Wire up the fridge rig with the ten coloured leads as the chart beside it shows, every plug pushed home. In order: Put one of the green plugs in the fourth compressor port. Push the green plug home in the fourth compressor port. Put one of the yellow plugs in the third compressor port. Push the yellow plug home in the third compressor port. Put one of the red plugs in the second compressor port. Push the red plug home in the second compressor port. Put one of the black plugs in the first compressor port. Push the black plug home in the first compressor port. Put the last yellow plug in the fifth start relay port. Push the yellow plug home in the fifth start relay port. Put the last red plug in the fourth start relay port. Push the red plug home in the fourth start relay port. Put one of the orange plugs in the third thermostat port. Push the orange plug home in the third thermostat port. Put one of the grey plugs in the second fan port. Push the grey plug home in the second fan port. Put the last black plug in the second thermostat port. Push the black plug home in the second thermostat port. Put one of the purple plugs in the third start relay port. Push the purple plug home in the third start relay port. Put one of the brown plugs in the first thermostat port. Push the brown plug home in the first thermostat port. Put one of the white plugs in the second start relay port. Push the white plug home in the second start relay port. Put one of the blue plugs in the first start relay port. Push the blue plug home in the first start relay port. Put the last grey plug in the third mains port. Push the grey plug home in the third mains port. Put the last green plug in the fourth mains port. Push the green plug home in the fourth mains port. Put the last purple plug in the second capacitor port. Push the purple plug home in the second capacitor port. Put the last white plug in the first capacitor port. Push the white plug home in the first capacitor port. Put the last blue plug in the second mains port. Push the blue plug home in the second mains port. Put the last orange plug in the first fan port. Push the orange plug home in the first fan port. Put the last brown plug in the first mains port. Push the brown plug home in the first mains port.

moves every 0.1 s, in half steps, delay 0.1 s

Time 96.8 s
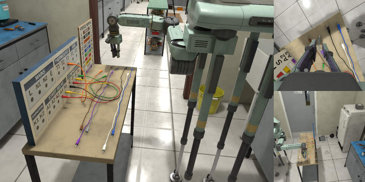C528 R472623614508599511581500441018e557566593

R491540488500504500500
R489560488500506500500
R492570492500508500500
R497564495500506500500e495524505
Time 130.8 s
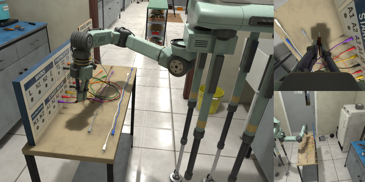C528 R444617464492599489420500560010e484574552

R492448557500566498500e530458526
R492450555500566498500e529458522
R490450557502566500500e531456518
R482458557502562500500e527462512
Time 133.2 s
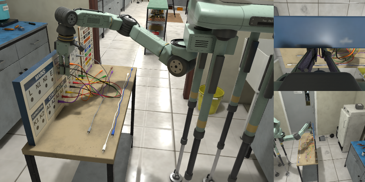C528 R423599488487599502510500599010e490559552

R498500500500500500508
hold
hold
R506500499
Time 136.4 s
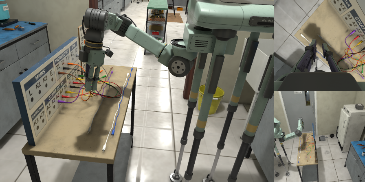C528 R461594440486599490432498573018e483555535

R546576418500442498500e468548439
R540584428501442496500e469556443
R534582439502444498500e475554450
R526572451500450498500e481550459
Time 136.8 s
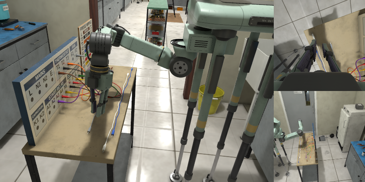C528 R470611423494599487407499537018e476565521

R522558462500460498500e487540468
R515542474500474498500e493524477
R510528481500486500500e496514482
R502512491
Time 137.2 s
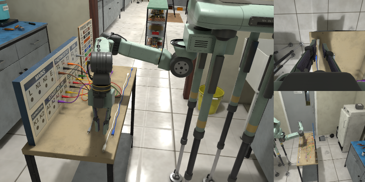C528 R474623415499599487401500512018e473573513

R502502498498498500500
hold
hold
R503518514
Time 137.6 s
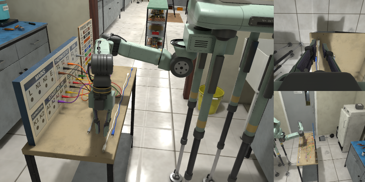C528 R474623414498599486401500510018e472574513

R504536528
R505556532
R504570528e498530529
R503568516
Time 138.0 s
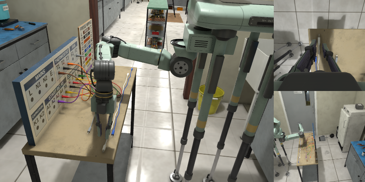C528 R476633420498599486401500510018e472578518

R501556506
R500542502
R500528500
R500516500
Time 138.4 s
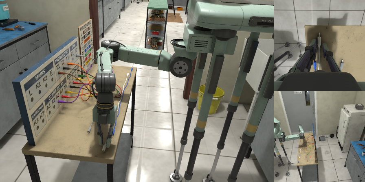C528 R476644421499599486401500510018e471584520

R500508500
hold
hold
R500502500502500500482
hold
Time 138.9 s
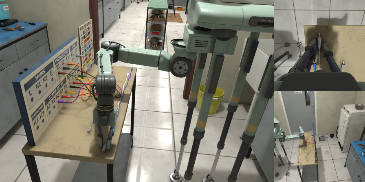C528 R476646421498599486401500510018e471586520

hold
hold
hold
hold
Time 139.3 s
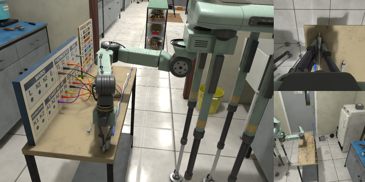C528 R476646421499599487401500510011e471586520

hold
hold
R500480500
R498458502498504500500e503474505
R490434510498518500500e506460511
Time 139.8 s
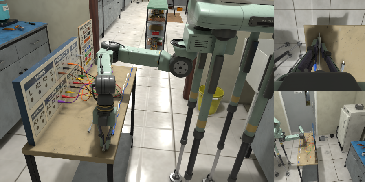C528 R476644421499599487401500510010e471585520

R480420521500534500500e510450516
R463412539500550500500
R451414556498560500500
R439428569498564500500
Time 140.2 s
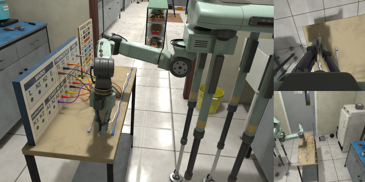C528 R471628426495599486406500534010e474575525

R429440577500568502500e527454558
R426464582500568502500e529462557
R423490586500568502500e526480556
R420520585500568502500e521498551
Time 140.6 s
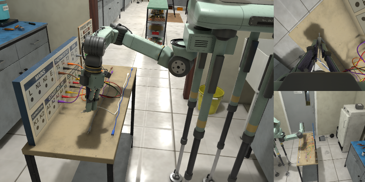C528 R457615443488599490434499575010e479566537

R423540580500568502500e515508542
R429558567498568502500e508514529
R433564547498564502500
R437558528500554502500
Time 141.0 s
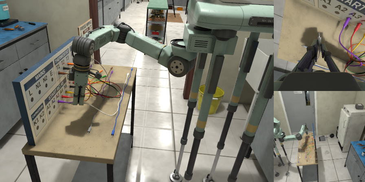C528 R441622460484599497480500598010e483568546

R443544510500540502500
R453524502500522502500
R461508500
R473500500e496500491
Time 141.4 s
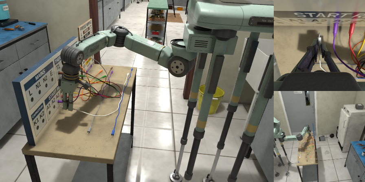C528 R428632464483598502511500599010e480572543

R482500500e499496494
R488500501
R490500500
R490498500
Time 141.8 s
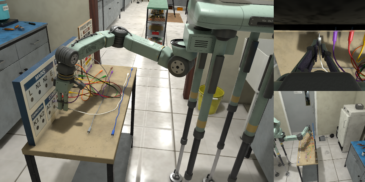C528 R424632465482598502511500599010e480572542

R490500500
hold
hold
hold
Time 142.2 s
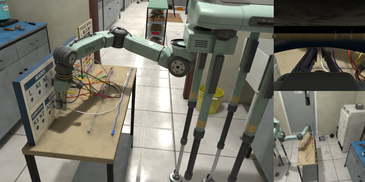C528 R422632465483598502511499599010e479572541

R494498501
R492498502
R488498503
R486498501
R484498503499500506500
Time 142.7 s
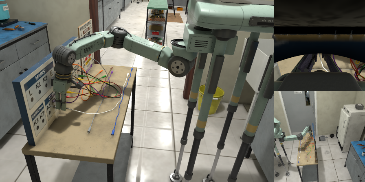C528 R422632465483599502511500599010e479573541

R482498504
R488498503
R494498501500502502510
R494498501500502502508
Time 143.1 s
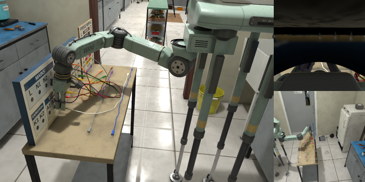C528 R421632465483598502510500599010e479573541

hold
hold
R506502499500500500500
R526508498499498496500
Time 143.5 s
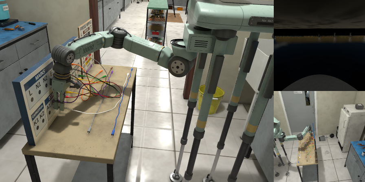C528 R420632465482598502511500599018e479573541

R543512501498498492500e505500513
R532508505
R512502508
R493500506
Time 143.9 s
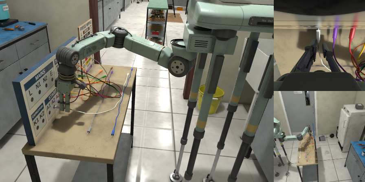C528 R427634465486599501510500599018e480573543

R479500505500500502500
R469500507502500508500
R460500513501502516500
R460502513
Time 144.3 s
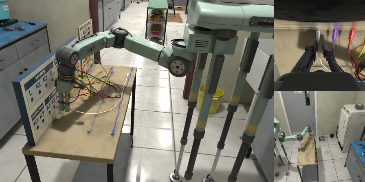C528 R425633466485599501509500600019e480573543

hold
hold
R484500503
R503498495
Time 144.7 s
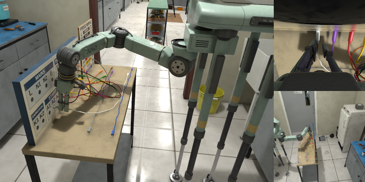C528 R425633466483598501508500600019e480574543

R515484495502504508500e507478503
R525466494e509472504
R541454491500492502500e512470510
R553456488500482500500e513474512
